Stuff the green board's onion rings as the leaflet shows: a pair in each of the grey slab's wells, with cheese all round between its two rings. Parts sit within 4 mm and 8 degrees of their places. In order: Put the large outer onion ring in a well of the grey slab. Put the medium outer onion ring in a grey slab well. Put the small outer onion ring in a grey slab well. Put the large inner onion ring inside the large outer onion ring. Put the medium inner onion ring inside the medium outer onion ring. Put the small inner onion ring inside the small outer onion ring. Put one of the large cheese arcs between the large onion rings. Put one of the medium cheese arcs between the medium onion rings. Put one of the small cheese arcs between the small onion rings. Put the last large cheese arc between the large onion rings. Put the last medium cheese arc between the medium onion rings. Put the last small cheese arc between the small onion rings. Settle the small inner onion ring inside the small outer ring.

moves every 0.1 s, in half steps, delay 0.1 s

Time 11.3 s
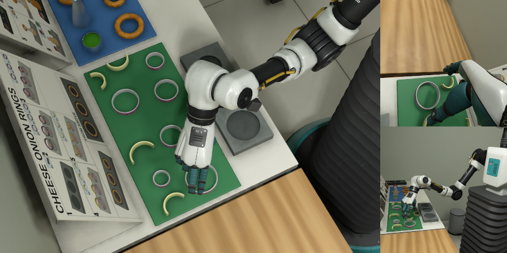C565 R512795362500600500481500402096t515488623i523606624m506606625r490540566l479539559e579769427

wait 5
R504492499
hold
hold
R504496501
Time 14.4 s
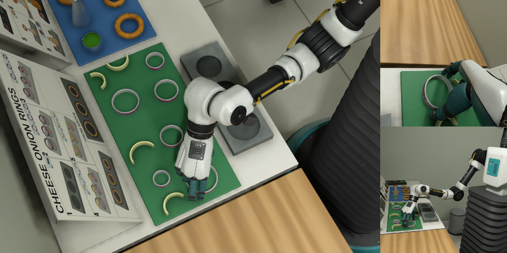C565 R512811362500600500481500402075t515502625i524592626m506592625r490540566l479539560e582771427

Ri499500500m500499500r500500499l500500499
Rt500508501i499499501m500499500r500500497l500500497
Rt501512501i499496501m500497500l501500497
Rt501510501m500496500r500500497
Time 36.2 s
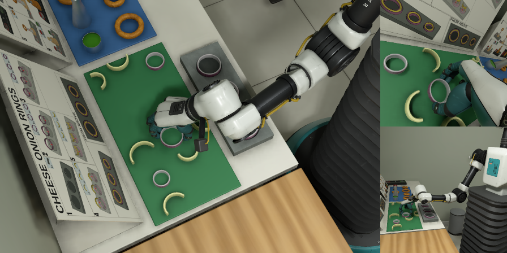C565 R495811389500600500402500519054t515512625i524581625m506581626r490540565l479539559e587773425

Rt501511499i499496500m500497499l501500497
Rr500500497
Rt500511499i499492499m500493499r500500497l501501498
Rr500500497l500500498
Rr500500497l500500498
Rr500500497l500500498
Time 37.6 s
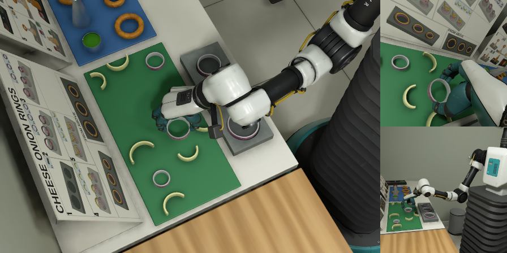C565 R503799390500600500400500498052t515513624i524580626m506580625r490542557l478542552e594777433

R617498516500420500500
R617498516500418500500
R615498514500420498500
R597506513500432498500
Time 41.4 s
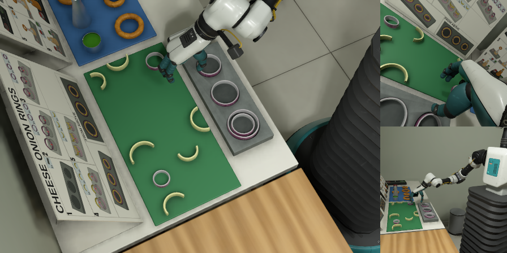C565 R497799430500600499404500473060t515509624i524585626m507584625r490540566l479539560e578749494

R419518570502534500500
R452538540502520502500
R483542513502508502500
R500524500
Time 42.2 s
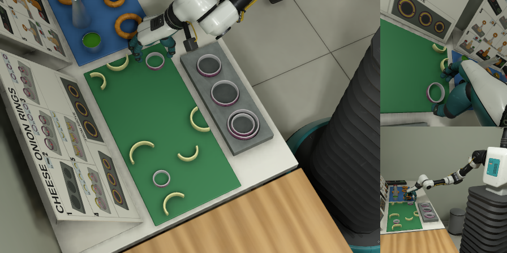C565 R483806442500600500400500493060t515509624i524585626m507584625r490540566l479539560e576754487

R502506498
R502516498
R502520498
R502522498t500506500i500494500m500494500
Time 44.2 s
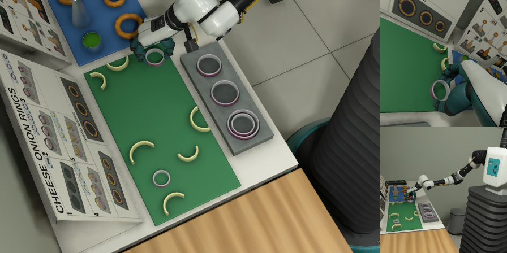C565 R484803441500600500400500493043t515518624i524576625m506576625r490541557l478541552e576751490

R596470443
R615490432r499501499
R619498429
R617498429
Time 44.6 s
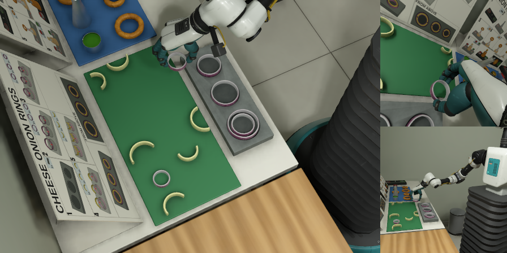C565 R504798430499600500400499493043t515518624i524576625m506577625r490542556l478541551e587759489

R613500432
R597506441
R569518458
R539524475
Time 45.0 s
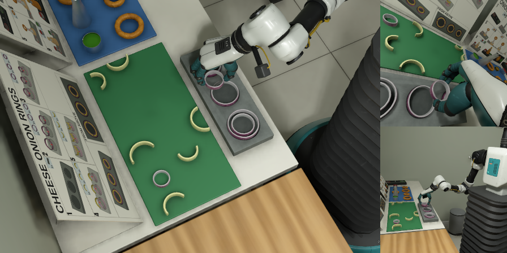C565 R524799419499600500400499493043t515518624i524576625m506577625r490542556l478541551e608775471

R516516489
hold
hold
hold
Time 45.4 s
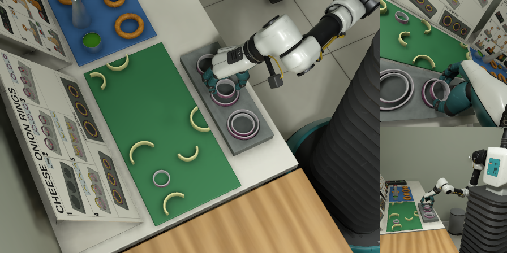C565 R528802417500600500400500493043t515518624i524576625m506577625r490542556l478541551e611776468

R503506496
R503514496t500508499i500496499m500495499
R500514498t500503500i500499500m500498500
R500506498500502500500t500499500i500501500m500501500
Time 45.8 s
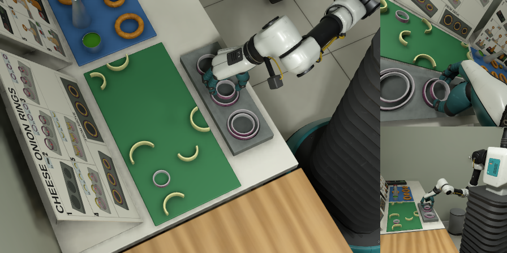C565 R528804417500600500400500493044t515518624i524576625m506577625r490542556l478541551e613776468

R500500498t500497500i500503500m500503500
Rt500496500i500505500m500505500
hold
Rt500497500i500502500m500501500r500500503l500499502
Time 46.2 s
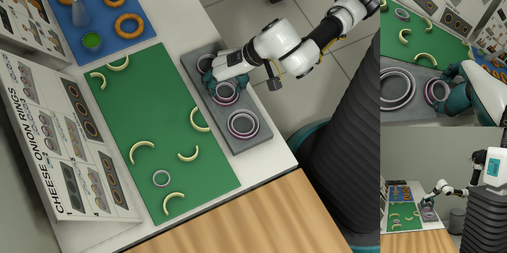C565 R528805417500600500400500494051t515514624i524581625m506581625r490542556l478541551e613776467

Rr500499504l501497503
R499486496t500501500i500499500r501497504l501498505
R494464489t500501500r500499505l500499503
R476458465l500500502
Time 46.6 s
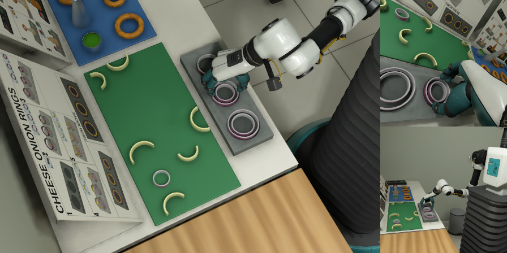C565 R527802416500600500400500494053t515513624i524581625m506581625r490540561l478539556e611776466

R452470430r500500504l500500502
R435488404r500500502l501500502
R425494390r500500502
R423496390l501500502
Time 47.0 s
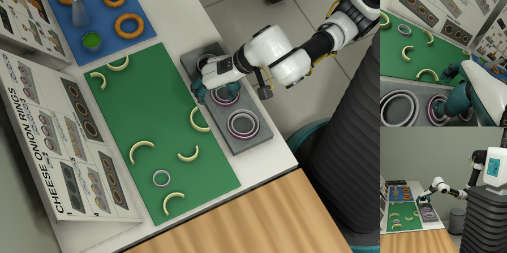C565 R518799403500600500400500494052t515513624i524581625m506581625r490540565l478539558e602779443

R423496390r500500501
R425496392l500500501
R425496390
R429500395
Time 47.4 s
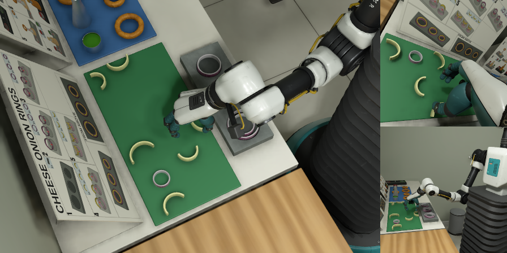C565 R501798378501600501400501493052t515513624i524581625m506581625r490540566l479539559e590773420

R430506397
R444520418
R468538453498500502500
R491540484
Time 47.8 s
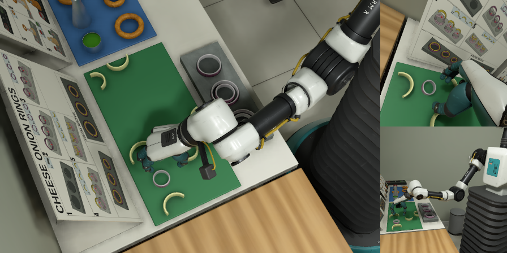C565 R490801362501600501400501493052t515513624i524581625m506581625r490540566l479539559e580763407

R500524498
hold
hold
hold
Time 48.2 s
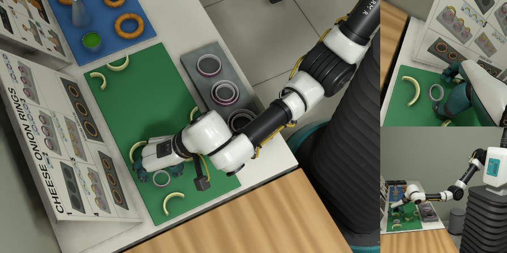C565 R489806361500600500400500493052t515513624i524581625m506581625r490540566l479539559e580763407

hold
hold
R504496503
R504494503
hold
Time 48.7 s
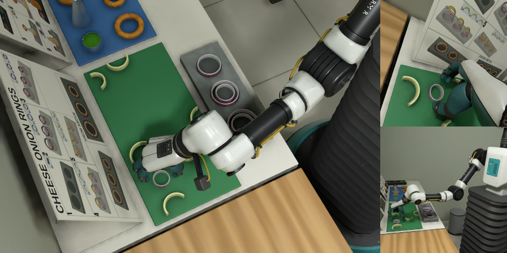C565 R489806361500600500400500493052t515513624i524581625m506581625r490540566l479539559e581763407

hold
hold
R502506500
R502516500
R502522500
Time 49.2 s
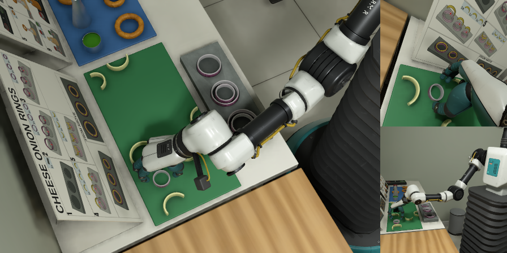C565 R489808361500600500400500493052t515513624i524581625m506581625r490540566l479539559e581763407

R504520501t500506500i500494500m500494500
R502512500t500512500i500488500m500488500
R502506500t500508500i500491500m500491500
Rt500504499i499498499m500498499
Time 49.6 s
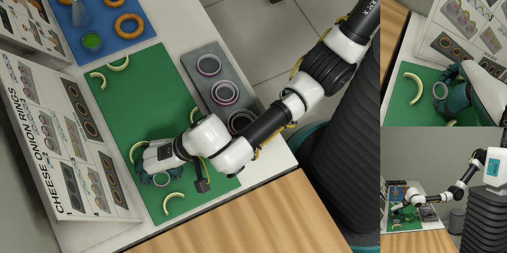C565 R489811361500600500400500493037t515520625i524572626m506572626r490540566l479539559e581763407

Rt501508498i499498499m500499499r500500497l501501498
Rt501511498i499496499m500497499
Rm500496499r500500497l501500497
Ri500494500m500495499r500500497l500500498
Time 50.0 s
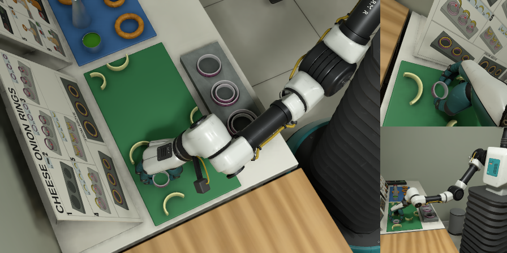C565 R489811361500600500400500493036t515522624i524573625m506573625r490540563l479540557e581763407

Rt500510498i499493499l500500498
Rm500494499r500500497l500500498
Rr500500497l501501498
hold
R504482501r500501497l500501498
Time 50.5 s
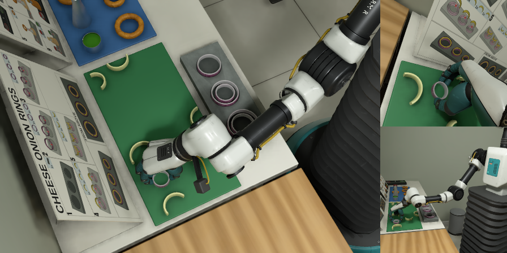C565 R489811361500600500400500493035t515522624i524572625m506572625r490540559l479540554e581763407

R504458501
R510438514500502500500
R520432543500508500500t501511498r500501499l500501498
R534448580500516500500
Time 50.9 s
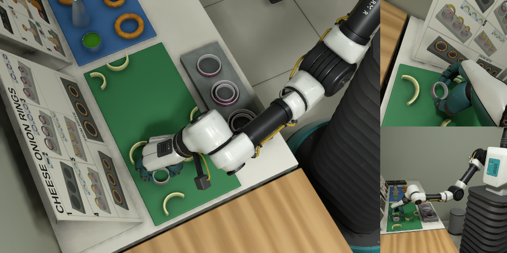C565 R490803363500600500400500495035t515522624i524572625m506572625r490541557l478541552e582765409

R544470608500522500500
R552490624502524500500i500495499r499501499
R552496630502526500500
R552498630500526498500
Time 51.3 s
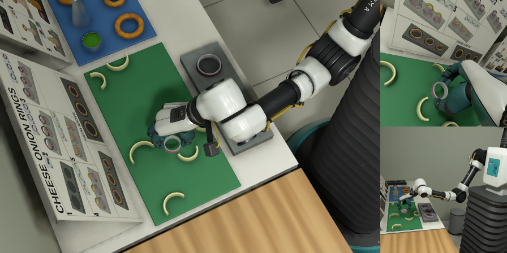C565 R498798384499600500400499509035t515522624i524572625m506572625r490542556l478542551e589774426

R552498630500526498500
R552498630502526498500
R554498633502526500500
R552498630500526500500
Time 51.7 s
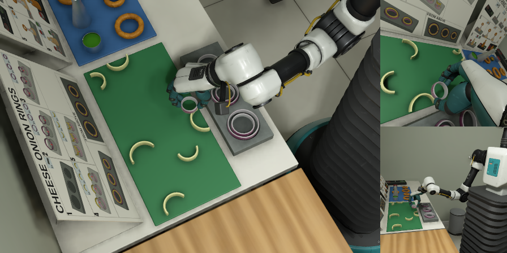C565 R508798410500600500404500526035t515522624i524572625m506572625r490543556l478542551e595777451

R552498630500526498500
R544504608500522498500
R530518575502516498500
R517522540
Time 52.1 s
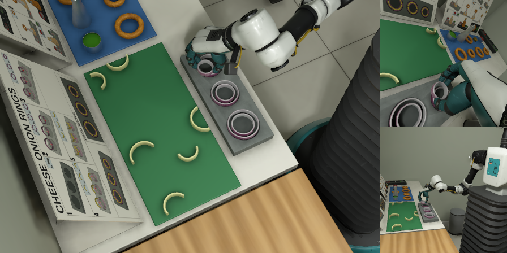C565 R517799434500600499409500541035t515522624i524572625m506572625r490543556l478542551e597769479

R508512514500504500500
R502502500
hold
R500498498502500498500
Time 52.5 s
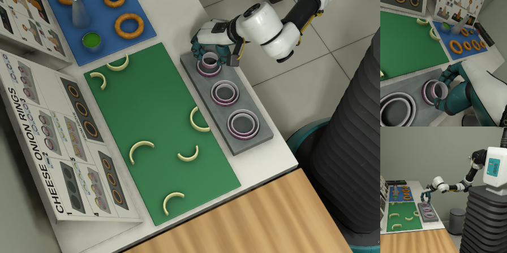C565 R518802437500600499410500544035t515522624i524572625m506572625r490543556l478542551e598768482

hold
hold
hold
hold
R499498496
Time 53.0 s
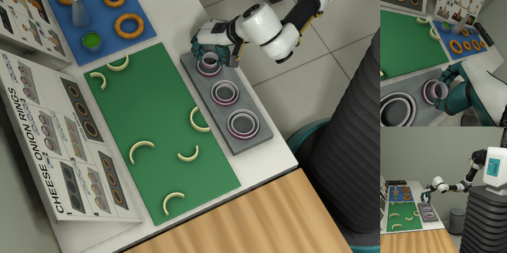C565 R518802438500600500410500544035t515522624i524572625m506572625r490543556l478542551e598768482

hold
hold
R501498496
hold
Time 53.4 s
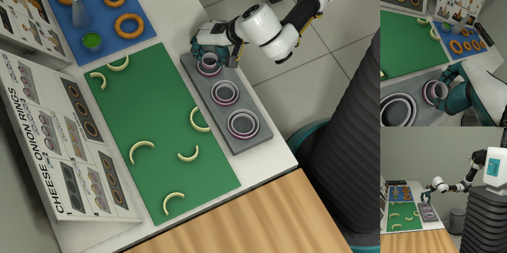C565 R518802437500600500410500544035t515522624i524572625m506572625r490543556l478542551e598768481

hold
R500506498
R500514498t501508499i499496500m500496499
R500514498t500503500i500499500m500499500
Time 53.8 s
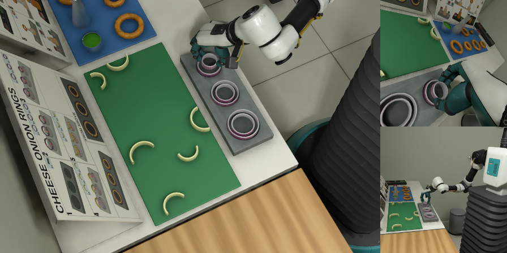C565 R518804437500600500410500544036t515522624i524572625m506572625r490543556l478542551e599769480

R500506498t500499500i500501500m500501500
Rt500497500i500503500m500503500
Rt500496500i500504500m500504500
hold
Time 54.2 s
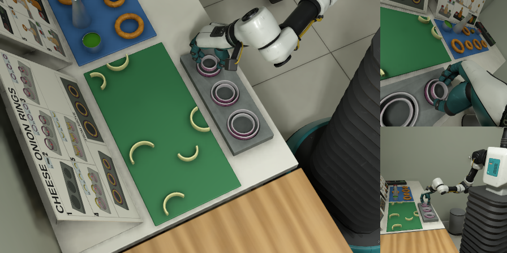C565 R518805437500600500410500544042t515519624i524575626m506575625r490543556l478542551e599769480

Rm500502500r500500503l500499503
Rm500501500r500499504
R497486493t500513500i499487500m500488500r500498510l501498508
R490464486l501498507
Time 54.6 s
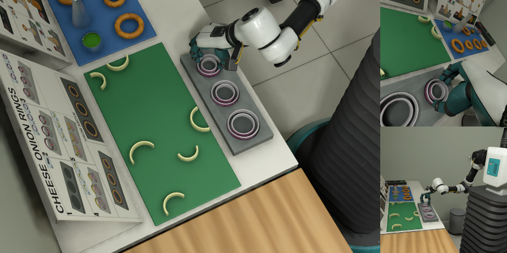C565 R518804437501600500410500544040t515519624i524574626m506574626r490541561l478540555e599769479

R469456461500500502500t500512500i500489500m500489500
R441470428t500504499i500497499m500497499r500500501l500500501
R421490399t500502500i500498500m500498500
R412496387t500502499i500497499m500498499
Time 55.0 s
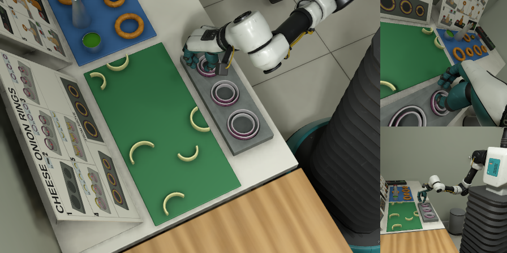C565 R508799425500600500410500544018t515530624i524564625m506564625r490540566l478539559e592774460

R410496387t500500501i500499500m500499500
R409496391t500503499i500498499m500498499
R411496391t500499500i500501500m500500501
R411496391500502502500
